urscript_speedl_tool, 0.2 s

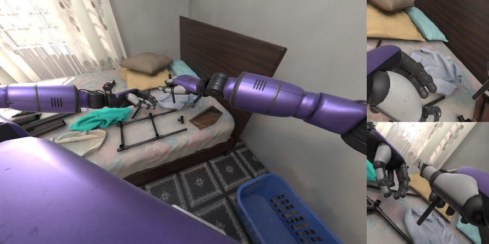R -44 479 662, -29 90 32, -59 -43 69, 0, tips 112 168 139, 41 140 183, 7 147 194, -23 137 185, -56 120 159. L -220 541 695, 87 50 -4, 2 -11 -99, 34, tips 26 -51 217, 41 -111 219, 11 -112 219, -17 -70 115, -37 -68 103. Camera 671, 0 72 69, 100 1 0

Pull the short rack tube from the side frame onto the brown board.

speedl(in_tool([-0.010, -0.008, -0.003, 0.02, -0.04, 0.04]), a=5) # right
rq_move(255) # right
set_thumb([0.000, 0.000, 0.000]) # right
set_index([0.000, 0.000, 0.000]) # right
set_middle([0.000, 0.000, 0.000]) # right
set_ring([0.000, 0.000, 0.000]) # right
set_little([0.000, 0.000, 0.000]) # right
speedl(in_tool([0.012, -0.007, 0.012, -0.03, 0.04, 0.01]), a=5) # left
rq_move(200) # left
set_thumb([-0.002, 0.015, 0.010]) # left
set_index([0.003, -0.020, 0.003]) # left
set_middle([0.000, -0.006, 0.003]) # left
set_ring([0.000, 0.002, 0.011]) # left
set_little([-0.004, 0.000, 0.006]) # left
